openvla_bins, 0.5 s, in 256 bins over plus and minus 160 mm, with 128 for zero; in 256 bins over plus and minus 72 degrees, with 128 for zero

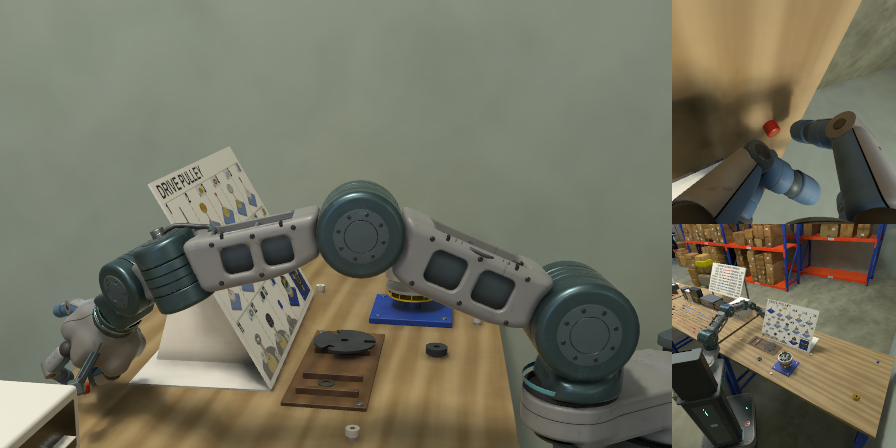R -359 209 1122, -47 55 69, -44 -82 36, 53, tips 0 29 121, 22 0 157, 0 100 154, -22 0 158. Base. Camera 473, 1 -98 -21

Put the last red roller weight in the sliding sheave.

128 139 131 128 128 128 84 128 128 128 128 128 128 128 128 128 128 128 128 128 128 128
